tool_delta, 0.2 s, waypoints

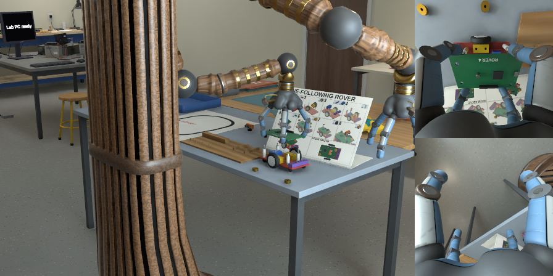R 627 500 1663, 0 100 0, -64 0 77, 195, tips 0 -110 179, 109 0 179, 0 109 179, -109 0 179. L 304 555 2049, -1 100 1, -99 -1 17, 138, tips 0 82 179, 77 3 179, -4 -75 179, -75 -2 179. Base. Camera 1467, 0 27 96, 100 1 0

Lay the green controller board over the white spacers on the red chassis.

R500500500500500500500 L500501503500500500485t500494500i488488499m512510499r509510499 B500500500
